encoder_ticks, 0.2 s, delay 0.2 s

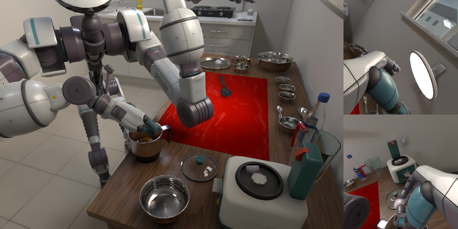R joints 111 47 -77 132 55 -50 96, 605 84 161, -16 69 -70, 98 21 -2, 8, tips 24 36 134, 27 74 136, 9 55 81. L joints 97 8 2 142 -65 -114 62, 530 453 514, 85 47 -23, 49 -87 0, 119, tips 21 13 152, 30 -130 154, 6 -130 154. Torso joints 279. Camera 1158 -114 595, -75 35 -55, 43 90 -2
3314,2584,1176,3547,2671,1474,3142,8,24,36,134,27,74,136,9,55,81,3149,2143,2069,3665,1305,755,2752,119,21,13,152,30,-130,154,6,-130,154,279

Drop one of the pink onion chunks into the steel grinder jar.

3261,2651,1166,3604,2651,1554,3109,0,25,41,131,27,70,134,9,55,81,3148,2143,2068,3665,1304,755,2753,119,21,13,152,30,-130,154,6,-130,154,279
